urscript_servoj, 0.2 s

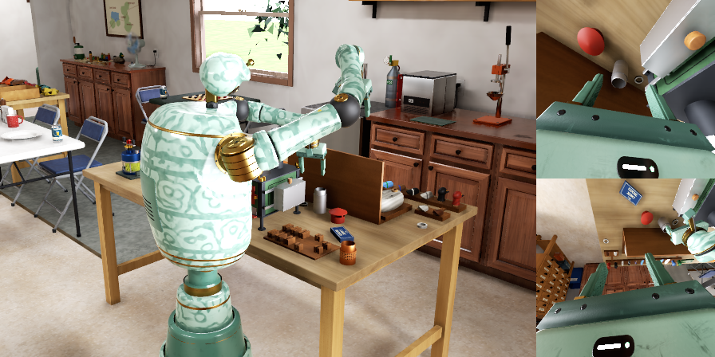R joints 115 11 -76 67 128 -110 59, 565 -8 504, 34 25 -91, -58 82 0, 66. L joints 96 42 -100 86 -134 97 -119, 567 289 211, 19 19 -96, -69 72 1, 76. Torso joints 379. Base. Camera -489 -1577 872, 40 86 -31, 91 -42 0
servoj([2.0146, 0.1959, -1.3325, 1.1739, 2.2369, -1.9270, 1.0350]) # right
rq_move(101) # right
servoj([1.6760, 0.7287, -1.7447, 1.5049, -2.3352, 1.6948, -2.0785]) # left
rq_move(80) # left
set_torso([0.379])
set_base([0.000, 0.000, 0.0000])

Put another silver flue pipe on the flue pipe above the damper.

servoj([1.5799, 0.6423, -1.7594, 1.3050, -2.4075, 1.5684, -2.0278]) # left
set_base([0.000, 0.000, 0.0002])
